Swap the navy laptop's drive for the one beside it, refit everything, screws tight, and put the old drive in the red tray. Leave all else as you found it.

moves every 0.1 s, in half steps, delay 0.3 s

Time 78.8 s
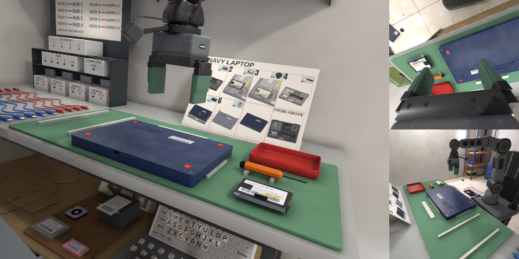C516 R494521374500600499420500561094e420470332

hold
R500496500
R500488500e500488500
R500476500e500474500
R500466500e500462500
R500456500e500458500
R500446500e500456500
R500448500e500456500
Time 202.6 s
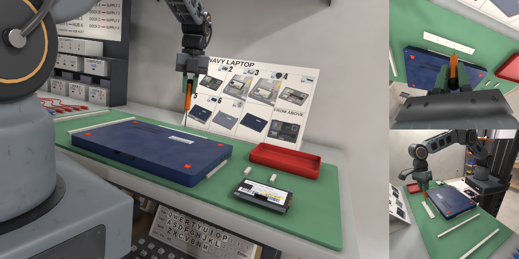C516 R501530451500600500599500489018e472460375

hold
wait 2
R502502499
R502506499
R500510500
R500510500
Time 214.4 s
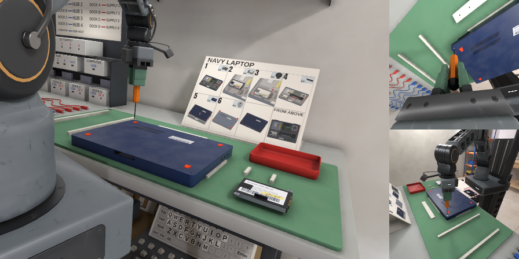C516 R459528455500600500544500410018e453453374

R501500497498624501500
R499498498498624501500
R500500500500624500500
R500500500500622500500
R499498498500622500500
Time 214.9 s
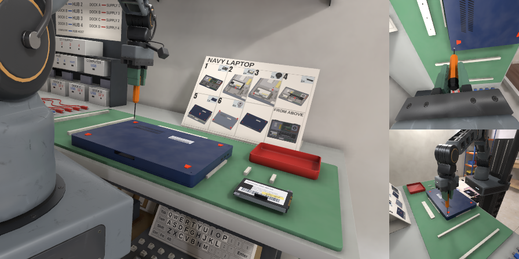C516 R459528454500600500448500415018e453453373

R499500498500624500500
R500500500501624502500
R500500500501624502500
R500500500500622500500
R498498501500622500500
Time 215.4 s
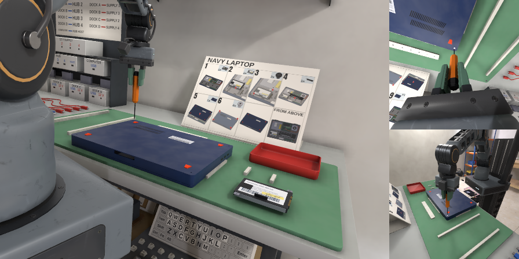C516 R459528454500600500402500521018e453453373

R498500501501622502500
R500500500501624502500
R500500500498624501500
R501498502498624501500
R501500502500622500500
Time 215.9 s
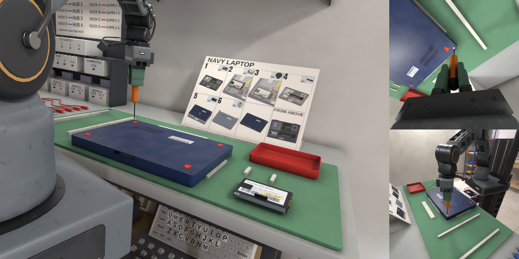C516 R459528454500600500476500597018e453452373

R500500500500622500500
R500500500500624500500
R501500502500624500500
R501500502500614500500
R500504500500574500500
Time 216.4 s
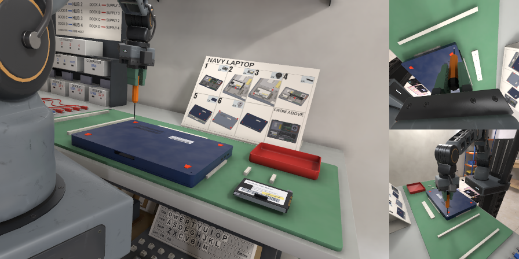C516 R459528455500600500577500564018e453453374

R499508498500520500500
R499508498500454500500
R500504500500406500500
R500504500500382500500
R500504500500376500500
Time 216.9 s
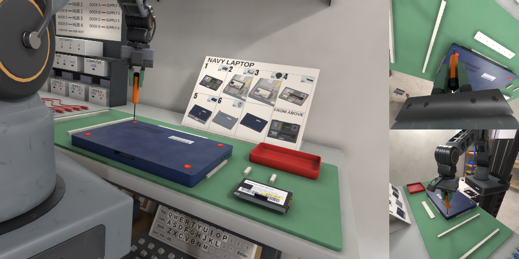C516 R459529455500600500596500528018e453453374

R500504500502376499500
R502504499502376499500
R502504499500376500500
R502504499500376500500
R502504499500376500500
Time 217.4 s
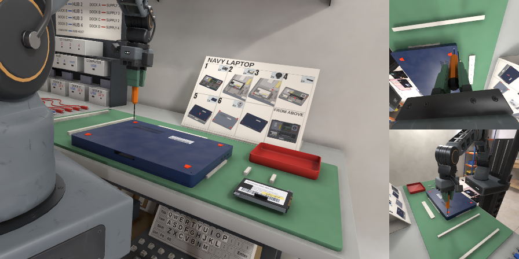C516 R459529454500600500519500598018e453453374

R502504499501376497500
R502504499501376497500
R502504499501376497500
R503504501499376498500
R503504501499376498500
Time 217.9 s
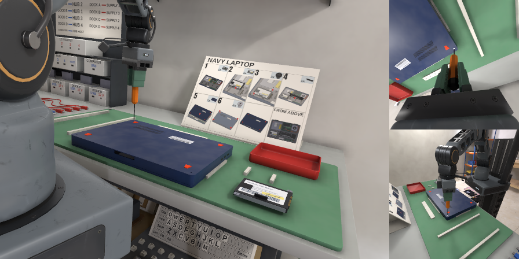C516 R459529454500600500420500560018e453453373

R503504501500376500500
R503504501502376499500
R501504502501376497500
R501504502501376497500
R501504502501376497500
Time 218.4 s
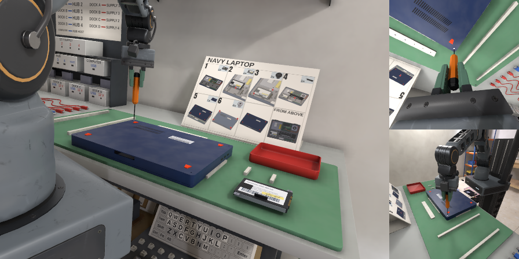C516 R459528454499600500407499464018e453453374

R503504501500376500500
R501504502500376500500
R501504502502376499500
R501504502502376499500
R501504502501376497500
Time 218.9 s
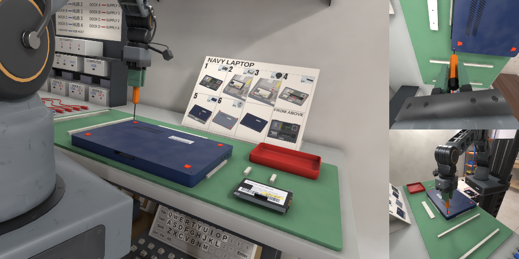C516 R459528454499600500503500400018e453453374

R501504502501376497500
R500504500502384499500
R501504502500426500500
R501504502500470500500
hold
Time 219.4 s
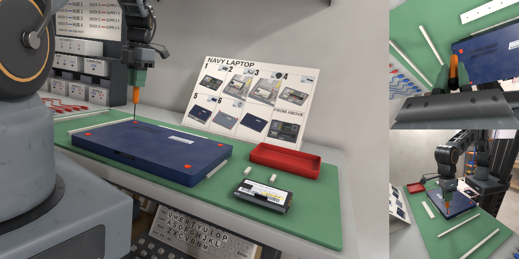C516 R459528454500600500590500457018e453453374

hold
R500498500
R500494500500508500500
R500492500500550500500
R502494499500596500500
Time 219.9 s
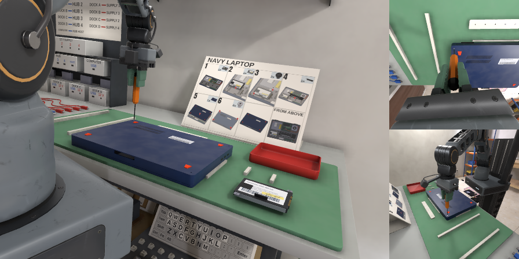C516 R459528455500600500595500469018e453453374

R502498499500618500500
R502500499500622500500
R500500500500624500500
R500500500500624500500
R500500500500622500500
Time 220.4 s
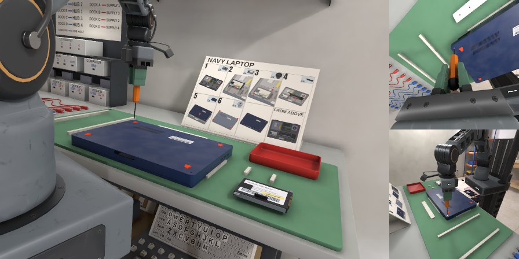C516 R459528454500600500545500411018e453453374

R501500497500622500500
R499498498499624503500
R499498498501624502500
R500500500500622500500
R499500498500622500500
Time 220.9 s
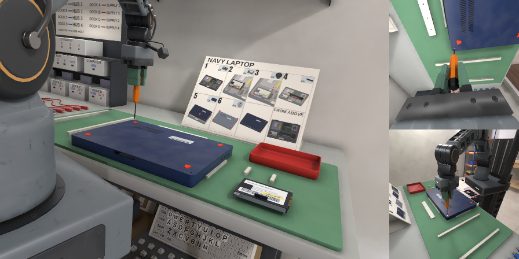C516 R459528454500600500439500421018e453453373

R499500498498624501500
R500498500499624503500
R500500500501622502500
R498500501500622500500
R498500501500624500500
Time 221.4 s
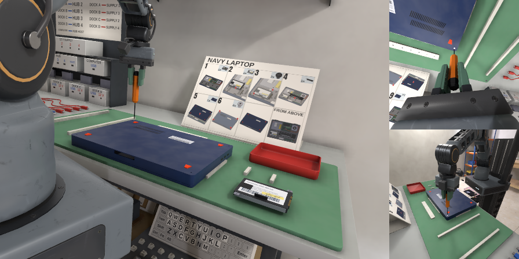C516 R459527454500600500402500521018e453453373

R498500501500624500500
R500500500500622500500
R500498500501622502500
R501500502501624502500
R501500502500624500500
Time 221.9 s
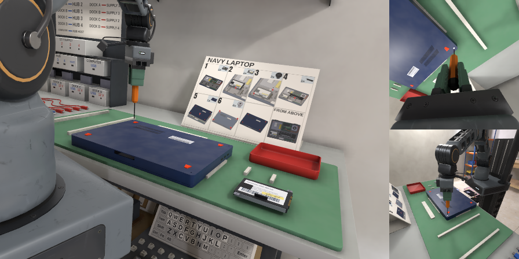C516 R459528454500600500476500597018e453453373

R501500502498624501500
R500498500500624500500
R502500499500624500500
R500500500500614500500
R501504502500572500500
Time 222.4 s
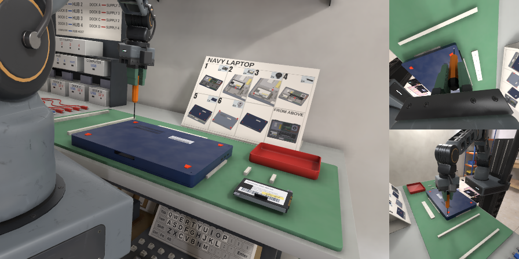C516 R459527455500600500570500572018e453453374

R500508500500520500500
R500508500500456500500
R499504498500406500500
R499506498500380500500
R499506498500376500500
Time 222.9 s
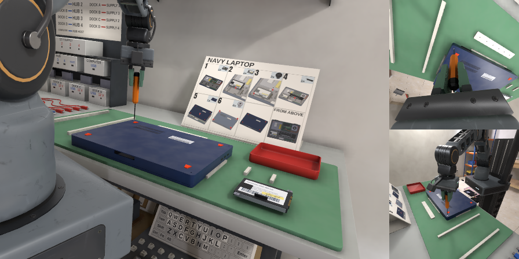C516 R459528455500600500596500527018e453453374

R500506500500376500500
R502506499499374498500
R502506499499374498500
R502504499500376500500
R502504499500376500500
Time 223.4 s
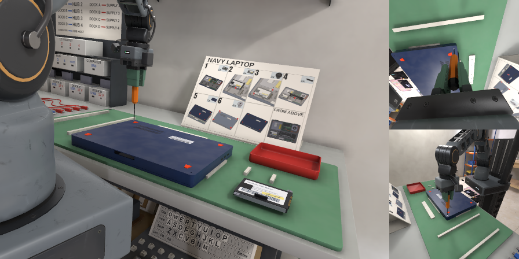C516 R459528454500600500531500595018e453453374

R502504499500376500500
R502504499501374497500
R502504499501374497500
R502504499499376498500
R503504501499376498500
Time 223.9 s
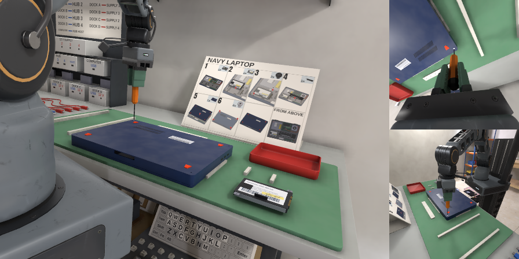C516 R459528454500600500428500569018e453453374

R503504501499376498500
R503504501502376499500
R503504501502376499500
R501504502501374497500
R501504502501374497500
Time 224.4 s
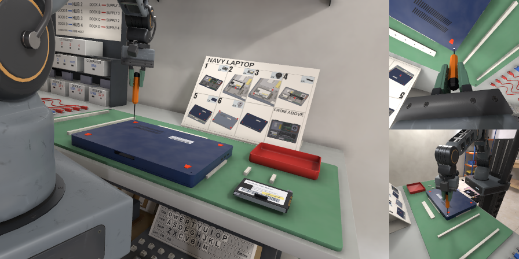C516 R459528454500600500411500455018e453453374

R501504502501374497500
R501504502502376499500
R501504502502376499500
R501504502502376499500
R501504502501376497500
